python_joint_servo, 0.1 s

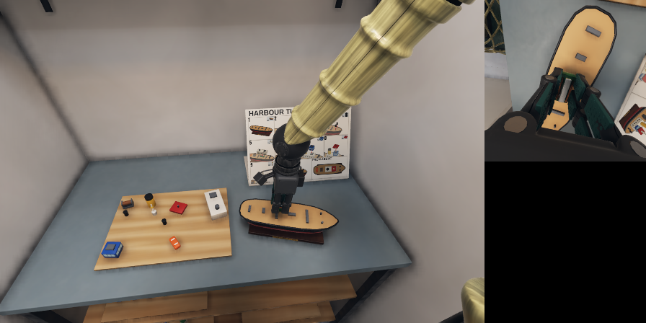R joints 150 11 14 132 -39 -26 -38, 545 -170 128, 0 0 -100, 99 -16 0, 21. Torso joints 602. Camera 134 -10 660, 76 -8 -65, -11 -99 0
arm.servo_j([2.622, 0.200, 0.237, 2.296, -0.684, -0.462, -0.663])
arm.gripper.move(0.021)
torso.move(0.602)

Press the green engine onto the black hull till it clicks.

arm.servo_j([2.614, 0.208, 0.166, 2.292, -0.679, -0.436, -0.636])
arm.gripper.move(0.000)
